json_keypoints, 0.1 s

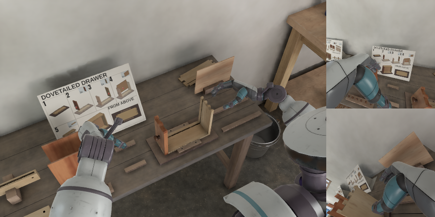R 684 -147 133, 1 98 -22, 100 -2 -3, 78, tips 22 8 154, 30 106 155, 6 106 154. L 588 413 348, 21 -46 -86, -87 -49 5, 109, tips 21 7 153, 30 -123 155, 6 -123 154. Base. Camera -43 493 1266, 56 -26 -79, -46 -89 -3
{"right": {"points": [683.5, -264.0, 159.5, 635.7, -146.1, 134.9, 733.2, -147.6, 131.6], "thumb": [21.8, 8.3, 153.7], "index": [29.6, 106.4, 154.8], "middle": [5.6, 106.2, 154.4]}, "left": {"points": [563.1, 468.5, 452.0, 531.8, 381.7, 351.7, 644.4, 444.9, 345.2], "thumb": [21.0, 6.8, 153.2], "index": [30.1, -122.9, 155.1], "middle": [6.0, -122.8, 154.0]}, "base": [0.0, 0.0, 0.000]}

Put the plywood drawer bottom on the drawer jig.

{"right": {"points": [709.3, -285.2, 195.6, 668.3, -173.9, 151.8, 748.0, -174.3, 148.8], "thumb": [21.8, 17.3, 153.7], "index": [29.6, 95.4, 154.8], "middle": [5.6, 95.2, 154.4]}, "left": {"points": [563.1, 469.0, 451.9, 531.7, 382.1, 351.6, 644.4, 445.3, 345.1], "index": [30.1, -122.5, 155.1], "middle": [6.1, -123.0, 154.0]}, "base": [0.0, 0.1, 0.000]}
